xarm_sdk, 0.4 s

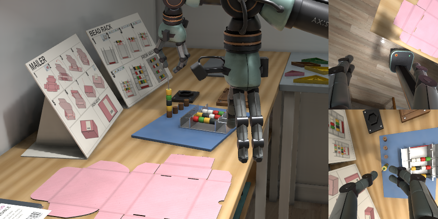R 436 -461 183, 2 -25 -97, -82 55 -16, 24, tips 0 -21 146, 12 20 147, -12 20 147. L 396 362 262, 0 0 -100, 0 -100 0, 126, tips 0 75 145, 12 -74 147, -12 -74 147. Base. Camera 586 1206 599, -7 -95 -32, -100 8 -2
right.set_servo_cartesian([435.8, -460.6, 182.9, -170.6, -11.4, -126.0])
right.set_gripper_position(165)
right.move_thumb(0.0, -21.2, 145.6)
right.move_index(11.5, 20.4, 147.1)
right.move_middle(-11.5, 20.2, 146.7)
left.set_servo_cartesian([395.8, 362.1, 261.9, -180.0, 0.1, 0.0])
left.set_gripper_position(850)
left.move_thumb(0.0, 75.1, 145.4)
left.move_index(11.5, -74.1, 146.5)
left.move_middle(-11.5, -74.1, 146.5)
base.move(0.0, 0.0, 0.0)

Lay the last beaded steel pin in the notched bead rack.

right.set_servo_cartesian([420.0, -448.8, 161.8, -151.5, -32.0, -129.3])
right.set_gripper_position(164)
right.move_thumb(0.0, -21.3, 145.6)
right.move_index(11.5, 19.7, 147.0)
right.move_middle(-11.5, 20.3, 146.6)
left.set_servo_cartesian([396.1, 363.5, 261.3, -180.0, 0.1, 0.0])
